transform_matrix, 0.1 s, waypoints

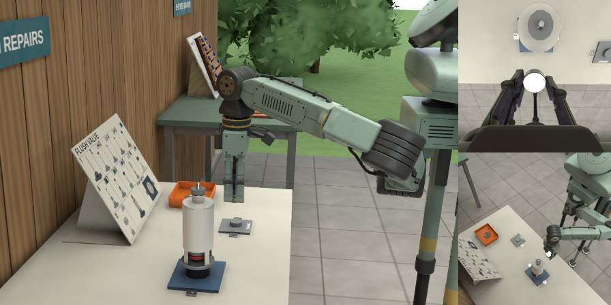R 617 151 231, 0 0 -100, 0 -100 0, 40. Base. Camera 496 1372 691, 11 -95 -29, -99 -12 2
matrix: 1.000 0.003 -0.003 0.617 0.003 -1.000 -0.001 0.151 -0.003 0.001 -1.000 0.231; gripper: 0.040
base: 0.000 0.000 0.000

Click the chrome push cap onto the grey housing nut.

matrix: 1.000 0.009 0.003 0.639 0.009 -1.000 0.001 0.148 0.003 -0.001 -1.000 0.255; gripper: 0.030
base: 0.000 0.001 0.000
